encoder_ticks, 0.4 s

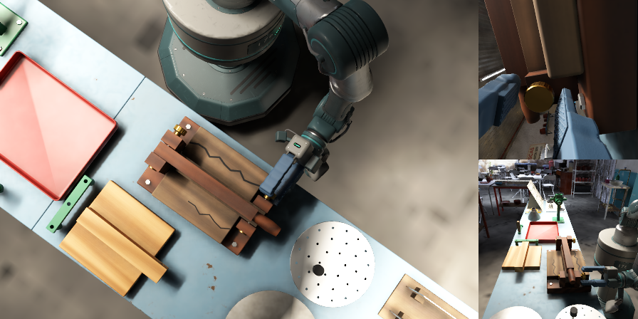R joints 10 51 124 -109 89 112, 480 -316 61, 16 -99 1, 44 7 -89, 44. Torso joints 79. Base. Camera 437 -390 1314, -6 6 -100, 71 71 0
2160,2627,3457,806,3057,3322,44,79,0,0,2048

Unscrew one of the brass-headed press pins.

2159,2600,3458,809,3047,3904,19,79,0,0,2048
